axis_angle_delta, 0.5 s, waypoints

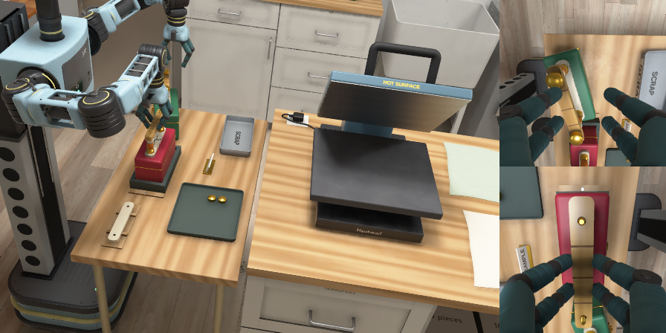R 359 -34 194, 0 0 -100, -100 0 0, 16, tips 19 -17 130, 19 16 130, -19 16 130, -19 -16 131. L 353 270 254, 0 0 -100, 100 0 0, 44, tips 19 30 131, 19 -30 131, -19 -30 131, -19 30 131. Base. Camera 736 -1334 1090, -4 79 -61, 99 12 9

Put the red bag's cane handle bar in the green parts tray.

right position: 0.1 -0.1 2.9; gripper: 0.1; thumb: 0.0 1.2 -0.4; index: 0.0 -1.8 -0.7; middle: 0.0 -1.8 -0.8; ring: 0.0 1.8 -0.8
left position: 0.0 0.0 0.0; gripper: 4.4; thumb: 0.0 0.0 0.0; index: 0.0 0.0 0.0; middle: 0.0 0.0 0.0; ring: 0.0 0.1 0.0
base: 0.0 0.0 0.0
